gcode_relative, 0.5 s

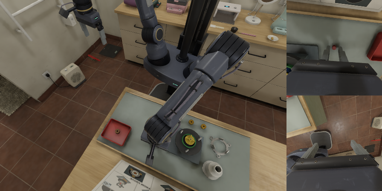R 381 -337 280, 0 0 -100, 0 -100 0, 110. L 592 149 36, 0 0 -100, 19 -98 0, 27. Base. Camera 722 190 662, -43 -32 -84, -57 82 -2

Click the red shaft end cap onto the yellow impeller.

T2 G91 G1 X0.3 Y-0.5 Z-9.0 A0.0 B0.1 C0.0 S7.4
